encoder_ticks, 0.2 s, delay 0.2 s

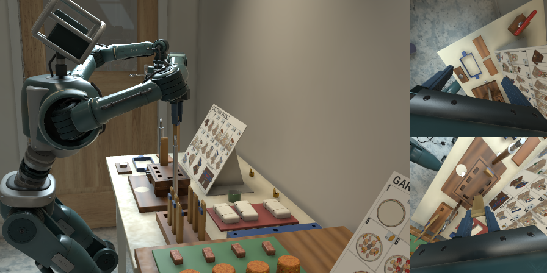R joints 113 18 -90 93 -69 96 -68, 418 -21 284, 1 -1 -100, 58 81 0, 27. L joints 140 61 -126 92 -68 99 -104, 440 383 305, 0 0 -100, 77 -63 0, 110. Torso joints 306. Base. Camera 39 -1617 658, 28 92 -26, 96 -28 3
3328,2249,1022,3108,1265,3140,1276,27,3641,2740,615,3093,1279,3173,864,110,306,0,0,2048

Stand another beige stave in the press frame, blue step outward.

3243,2158,1019,3062,1185,3102,978,19,3641,2740,615,3094,1279,3173,864,110,306,0,0,2048
